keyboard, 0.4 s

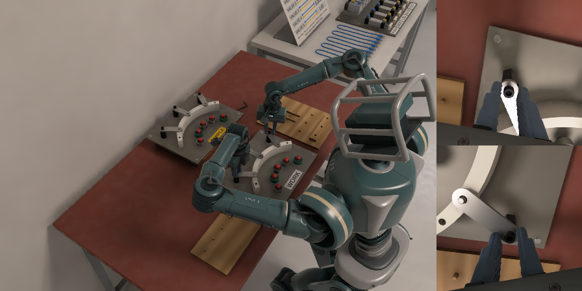R 175 1177 1158, 0 100 0, -97 0 22, 20. L 31 1177 948, 0 100 0, 57 0 82, 20. Base. Camera 1239, -2 74 68, 100 3 0

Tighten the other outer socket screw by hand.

R> q51 L> q49
